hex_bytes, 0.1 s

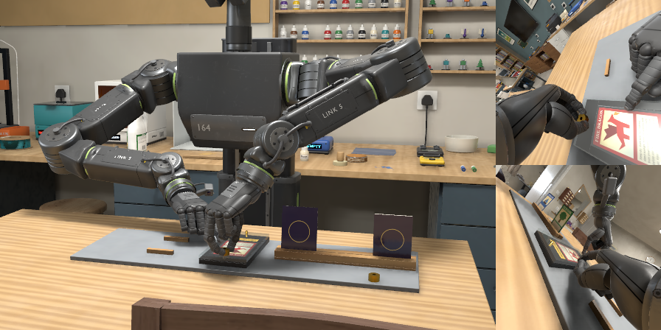R -80 349 1117, 20 89 -41, 38 -45 -81, 0, tips 28 65 79, 24 92 102, 4 34 54, -8 32 50, -19 31 46. L -38 316 1003, 2 100 0, 87 -2 50, 9, tips 14 -29 104, 20 -51 105, 4 -50 105, -8 -34 49, -18 -34 44. Base. Camera 354, 0 17 99, 100 0 0

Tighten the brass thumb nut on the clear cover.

800800800800800800FFF8008008008008008008008008008008008008008008007F680C8007F9804A0AFFF7FC8117FE8008008008008008008007F47EC800800800800800800
